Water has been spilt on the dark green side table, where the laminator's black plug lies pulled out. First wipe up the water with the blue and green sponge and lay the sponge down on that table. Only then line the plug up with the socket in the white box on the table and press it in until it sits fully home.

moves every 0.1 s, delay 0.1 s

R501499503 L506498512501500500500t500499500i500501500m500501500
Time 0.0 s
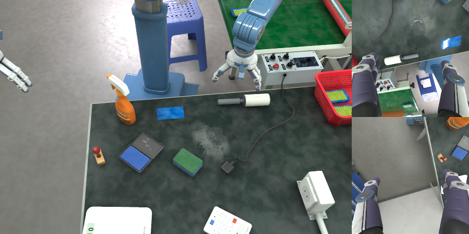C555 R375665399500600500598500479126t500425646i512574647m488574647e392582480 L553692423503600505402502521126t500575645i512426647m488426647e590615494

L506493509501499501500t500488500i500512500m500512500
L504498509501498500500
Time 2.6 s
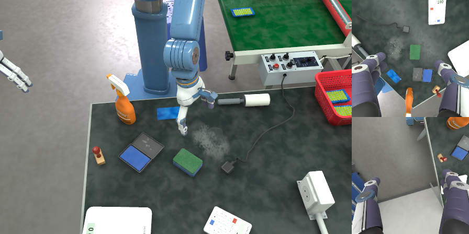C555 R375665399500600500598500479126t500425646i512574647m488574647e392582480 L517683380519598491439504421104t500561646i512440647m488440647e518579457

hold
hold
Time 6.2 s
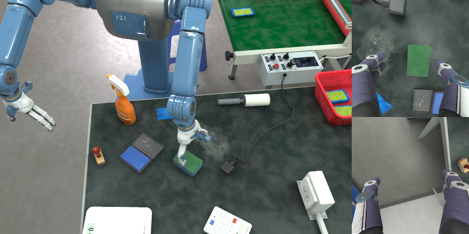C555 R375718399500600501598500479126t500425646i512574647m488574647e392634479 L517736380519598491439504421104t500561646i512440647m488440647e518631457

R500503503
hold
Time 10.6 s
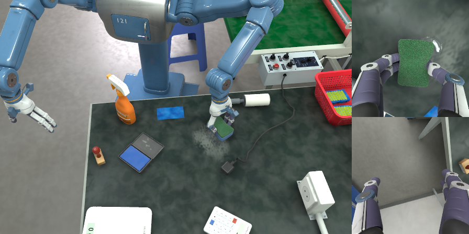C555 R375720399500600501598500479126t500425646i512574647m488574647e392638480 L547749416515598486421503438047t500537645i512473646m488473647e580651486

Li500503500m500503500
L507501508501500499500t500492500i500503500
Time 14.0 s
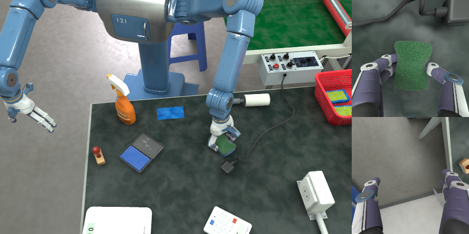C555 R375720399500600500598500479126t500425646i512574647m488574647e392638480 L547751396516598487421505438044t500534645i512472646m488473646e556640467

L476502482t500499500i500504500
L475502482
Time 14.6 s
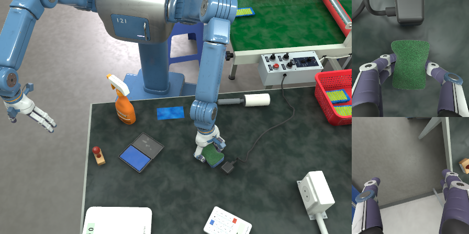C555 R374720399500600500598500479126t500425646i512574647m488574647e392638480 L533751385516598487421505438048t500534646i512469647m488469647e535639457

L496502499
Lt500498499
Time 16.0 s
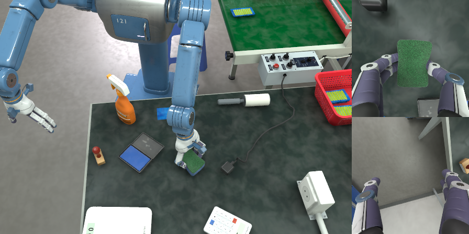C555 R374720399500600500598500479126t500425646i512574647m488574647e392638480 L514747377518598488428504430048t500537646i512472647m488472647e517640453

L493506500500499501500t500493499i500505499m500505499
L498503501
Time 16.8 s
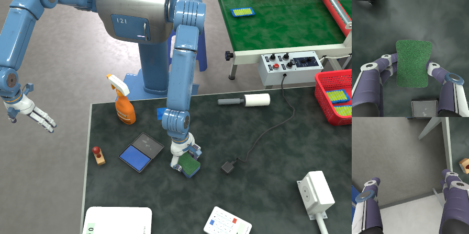C555 R375720399500600500598500479126t500425646i512574647m488574647e392638480 L511749376517598488429504430047t500536646i512472647m488472647e513642452

Lt500511500i500484501m500484500
Lt500516500i500477500m500477499
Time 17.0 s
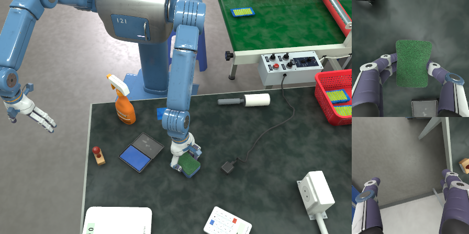C555 R375720399500600500598500479126t500425646i512574647m488574647e392638480 L511749376517598488429504430050t500537646i512470647m488471647e513642452

Lt500515500i500479499m500479499
R501499503 Li500488499m500488499
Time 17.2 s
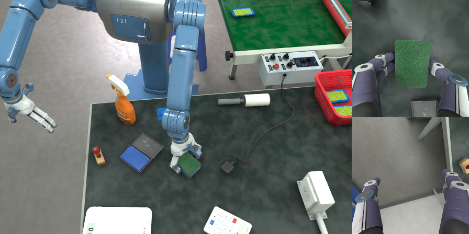C555 R375720399500600500598500479126t500425646i512574647m488574647e392638480 L511750376517598488429504430077t500549646i512454648m488454647e513642452

Lt500503499
hold
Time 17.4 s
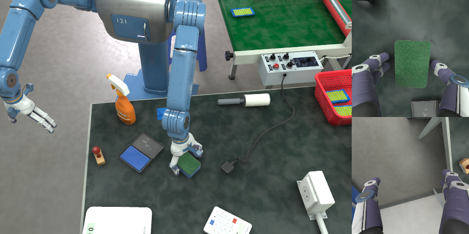C555 R375720399500600500598500479126t500425646i512574647m488574647e392638480 L511750376517598488429504430089t500554646i512448647m488448647e513642452

hold
hold
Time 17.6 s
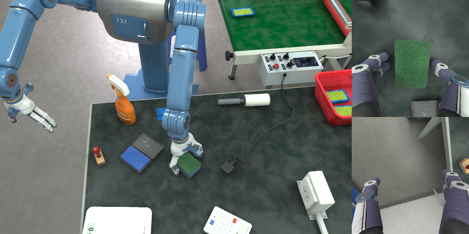C555 R375720399500600500598500479126t500425646i512574647m488574647e392638480 L511750376517598488429504430090t500554645i512447647m488447647e513642452

hold
hold
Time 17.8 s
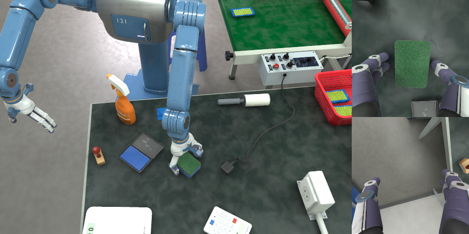C555 R375720399500600500598500479126t500425646i512574647m488574647e392638480 L511750376517598488429504430090t500554645i512447647m488447647e513642452

L501497502
L501493502
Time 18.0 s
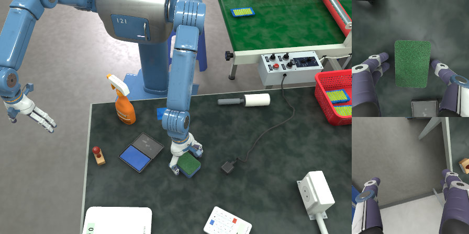C555 R375720399500600500598500479126t500425646i512574647m488574647e392638480 L511750376517598488429504430090t500554645i512447647m488447647e513642452

L501487502
L504480503498501499500
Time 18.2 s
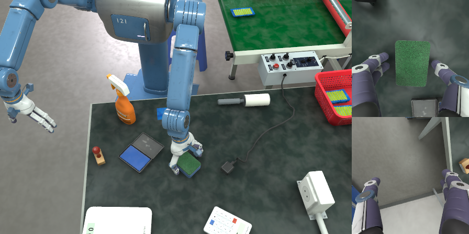C555 R375720399500600500598500479126t500425646i512574647m488574647e392638480 L511748376517598488429504430090t500554645i512447647m488447647e513642452

L507475503497504498500
L512475503495508496500
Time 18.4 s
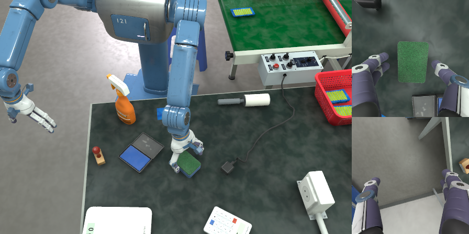C555 R375720399500600501598500479126t500425646i512574647m488574647e392638480 L512744376517598487428503430090t500554645i512447647m488447647e514640453

L516479504494511495500
L520484504492513494500
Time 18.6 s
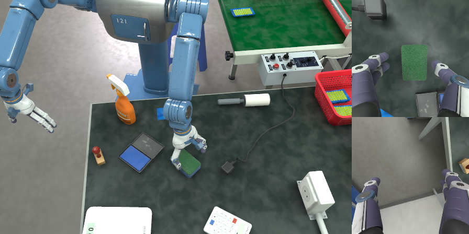C555 R375720399500600500598500479126t500425646i512574647m488574647e392638480 L515739377519596482424503435090t500554645i512447647m488447647e515636456

L522487504492514493500
L523490505491515493500
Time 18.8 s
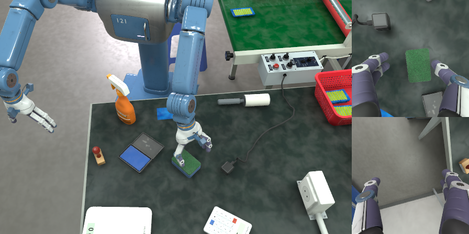C555 R375720399500600501598500479126t500425646i512574647m488574647e392638480 L518736377521594474418502443090t500554645i512447647m488447647e519632459

L523492506491515493500
L523494506492514494500
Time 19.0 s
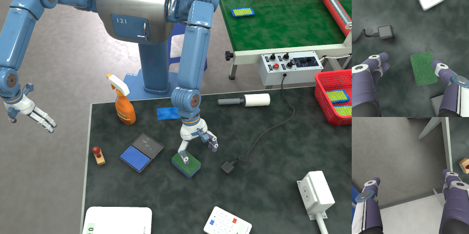C555 R375720399500600501598500479126t500425646i512574647m488574647e392638480 L522735377522592468413503450090t500554645i512447647m488447647e523629462

L523496505492514494500
L521499505492514494500
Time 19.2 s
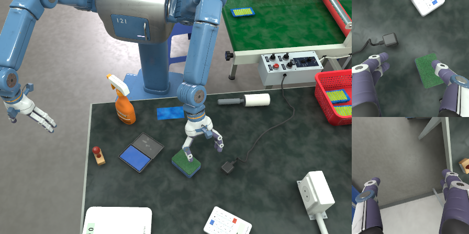C555 R375720399500600500598500479126t500425646i512574647m488574647e392638480 L526733377521589460409504459090t500554645i512447647m488447647e530628465

L520501506492513493500
L521502506492513493500
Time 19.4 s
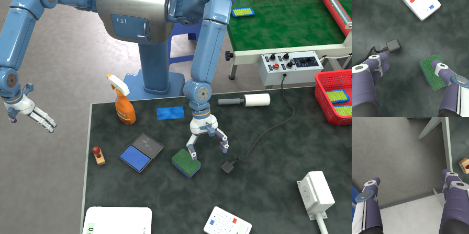C555 R375720399500600501598500479126t500425646i512574647m488574647e392638480 L531733378520585452405506471090t500554645i512447647m488447647e537628468

L521503505492513494500
L522505504492514494500
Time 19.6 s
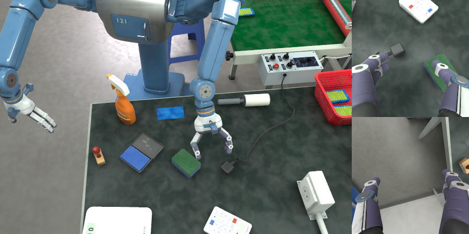C555 R375720399500600501598500479126t500425646i512574647m488574647e392638480 L534733378519582447403508477090t500554645i512447647m488447647e544630470

L522507504492514493500
L522507505492513494500
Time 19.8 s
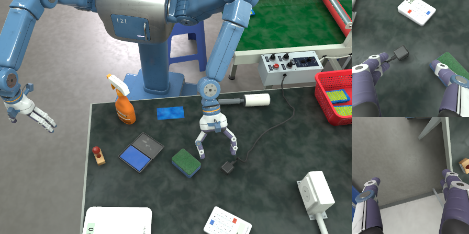C555 R375720399500600500598500479126t500425646i512574647m488574647e392638480 L539735378516577439401511489090t500554645i512447647m488447647e554633472

L521506506493512495500
L517504506495508496500
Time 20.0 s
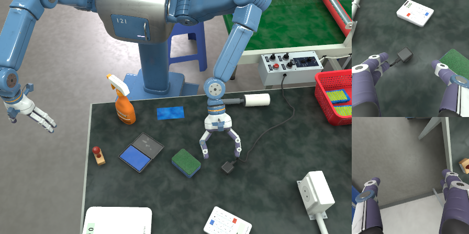C555 R375720399500600501598500479126t500425646i512574647m488574647e392638480 L542736378513573433401515498090t500554645i512447647m488447647e564639475

L513502505496505497500
L508500504
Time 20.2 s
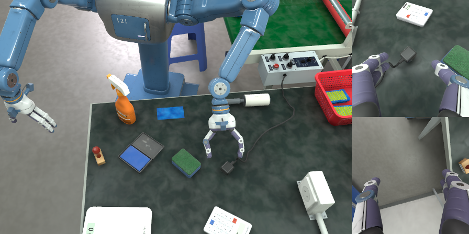C555 R375720399500600500598500479126t500425646i512574647m488574647e392638480 L545737379511571430402517503090t500554645i512447647m488447647e572646479

hold
hold
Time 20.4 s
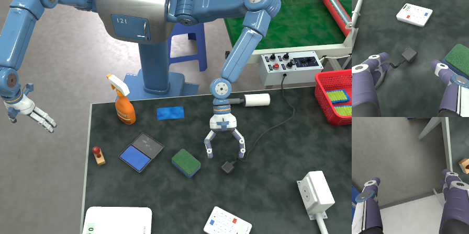C555 R375720399500600500598500479126t500425646i512574647m488574647e392638480 L546738379510570429402518504090t500554645i512447647m488447647e575649480

hold
hold
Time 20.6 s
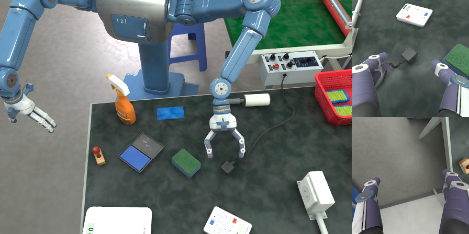C555 R375720399500600500598500479126t500425646i512574647m488574647e392638480 L545738379510570429402518504090t500554645i512447647m488447647e575649480

L505500500t500486501i500511500m500512500
L505504496501500500500
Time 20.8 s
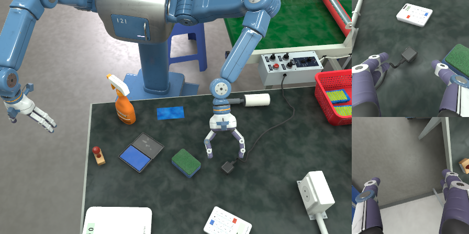C555 R375720399500600500598500479126t500425646i512574647m488574647e392638480 L545738379510570429402518504090t500554645i512447647m488447647e575649480

L505510489t500489500i500511500m500512500
L504514485501500501500t500502500i500500499m500501500
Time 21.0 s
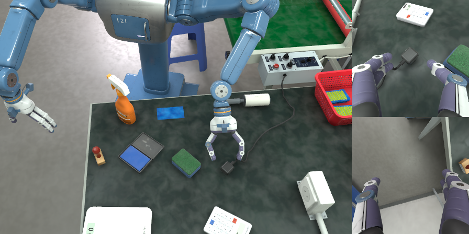C555 R375720399500600500598500479126t500425646i512574647m488574647e392638480 L546739377510570430402518504070t500543646i512455647m488456647e573648478

L504514486t500494499i500506499m500506499
L504511490t500503500i500504500m500502500
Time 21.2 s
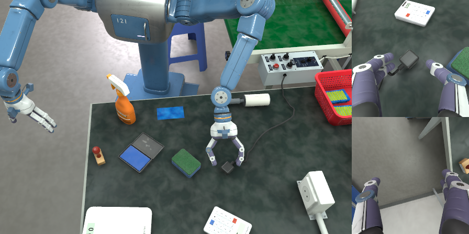C555 R375720399500600500598500479126t500425646i512574647m488574647e392638480 L546743372510571430402517504069t500543646i512457646m488458647e568646473

L504506495t500500499i500501500m500501500
L503503498t500499500i500501500m500500501
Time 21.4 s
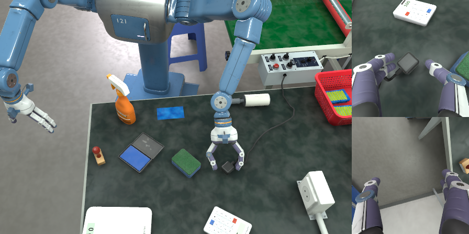C555 R375720399500600500598500479126t500425646i512574647m488574647e392638480 L546746370509571430402517504064t500542646i512460646m488461646e564646469

Lt500498500
Lm500501500
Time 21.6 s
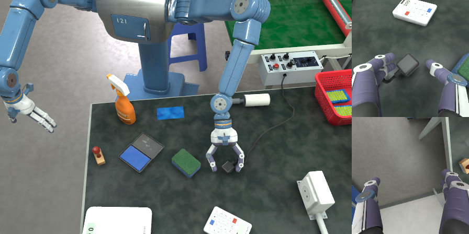C555 R375720399500600500598500479126t500425646i512574647m488574647e392638480 L546746370509571430402517504065t500542645i512460646m488460647e563646468

hold
hold
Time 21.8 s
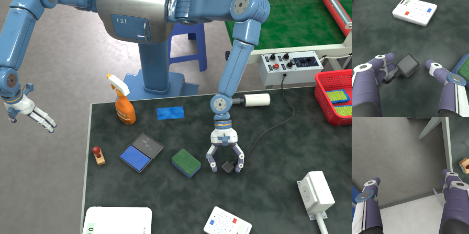C555 R375720399500600500598500479126t500425646i512574647m488574647e392638480 L546746369509571430402517504063t500541645i512460646m488461647e563646467

Lt500495500i500505500m500505500
hold
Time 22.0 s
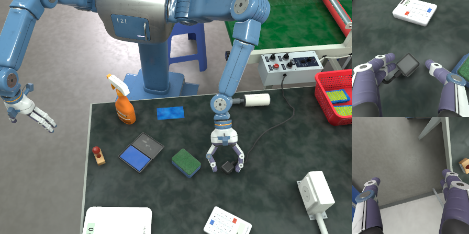C555 R375720399500600500598500479126t500425646i512574647m488574647e392638480 L546746369509571430402517504063t500541645i512461646m488461647e563646467

Lt500495500i500505500m500505500
Lt500495500i500505500m500505500
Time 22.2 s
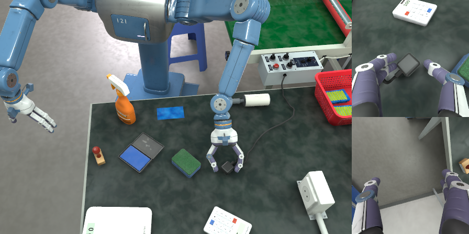C555 R375720399500600500598500479126t500425646i512574647m488574647e392638480 L546746369509571430402517504055t500537645i512464646m488464647e563646467

Lt500495500i500505500m500500499
Lt500495500i500505500m500499500
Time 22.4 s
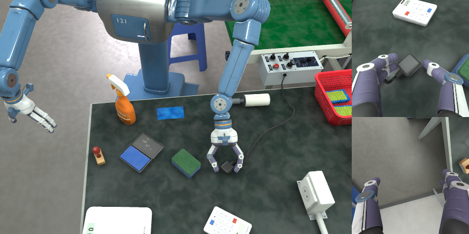C555 R375720399500600500598500479126t500425646i512574647m488574647e392638480 L546746369509571430402517504051t500534645i512467646m488465647e563646467

Lt500499500i500505500
Lt500501500i500505500
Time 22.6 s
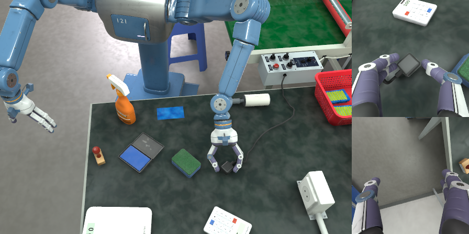C555 R375720399500600500598500479126t500425646i512574647m488574647e392638480 L546746369509571430402517504048t500532646i512470646m488464647e563646467

Li500505500
Li500505500
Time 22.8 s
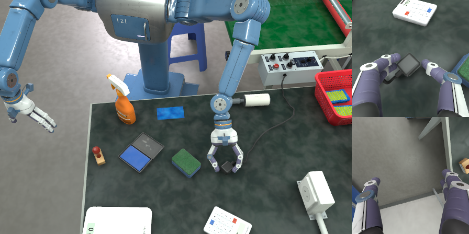C555 R375720399500600500598500479126t500425646i512574647m488574647e392638480 L546746369509571430402517504047t500533646i512472646m488464647e563646467

Li500505500
Li500505500
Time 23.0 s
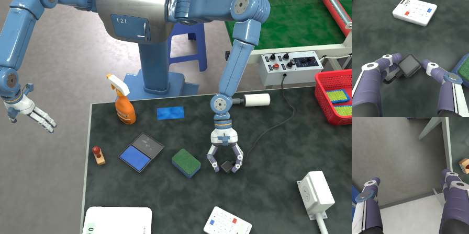C555 R375720399500600500598500479126t500425646i512574647m488574647e392638480 L546746369509571430402517504047t500533646i512475646m488464647e563646467

Lt500495499i500503499m500504499
Lt500484496i500510497m500513498
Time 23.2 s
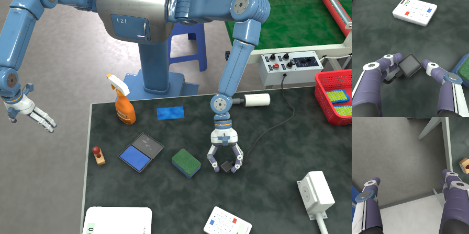C555 R375720399500600500598500479126t500425646i512574647m488574647e392638480 L546746369509571430402517504046t500533646i512476647m488464647e563646467

Lt500474492i500518494m500520496
Lt500473490i500520493m500521495
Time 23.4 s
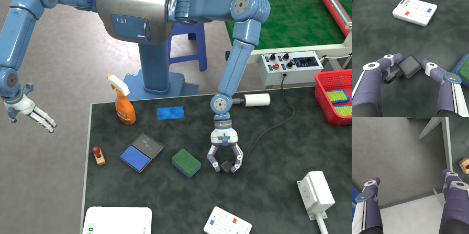C555 R375720399500600500598500479126t500425646i512574647m488574647e392638480 L546746369509571430402517504039t500529645i512478646m488467646e563646467

Lt500475491i500520493m500521495
Lt500478492i500518494m500520495
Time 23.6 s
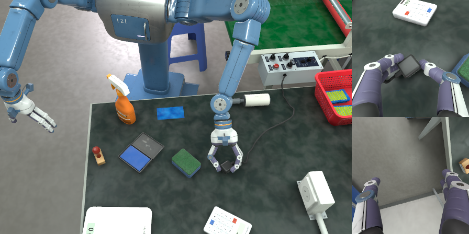C555 R375720399500600500598500479126t500425646i512574647m488574647e392638480 L546746369509571430402517504036t500526644i512478646m488468646e563646467

Lt500483495i500514496m500515497
hold
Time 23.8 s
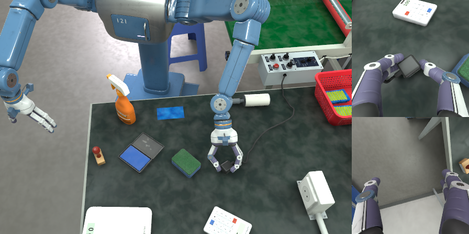C555 R375720399500600500598500479126t500425646i512574647m488574647e392638480 L546746369509571430402517504036t500526644i512479646m488468646e563646467

hold
Lt500483495
